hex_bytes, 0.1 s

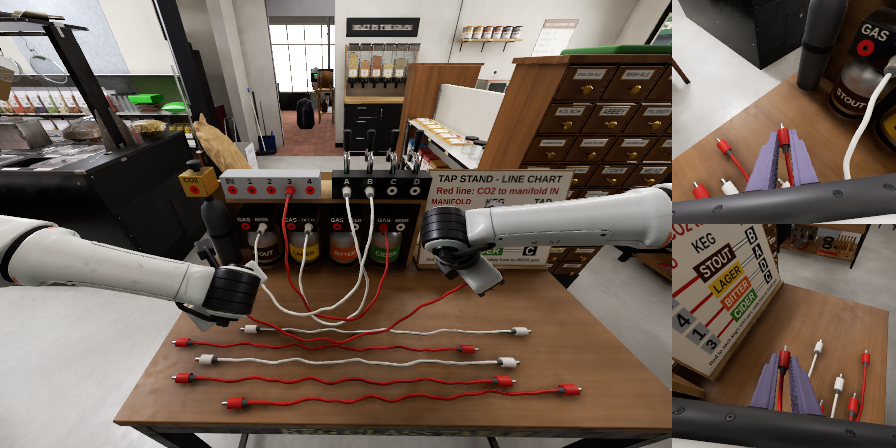R 321 391 341, 62 74 28, 30 11 -95, 16. L -256 439 336, -45 72 53, 65 -15 74, 17. Base. Head 0 35. Camera 534, 0 57 82, 100 0 0

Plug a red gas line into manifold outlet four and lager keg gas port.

8277646F98C87D2792FFF86486874F7667E6825FFF800800800800800
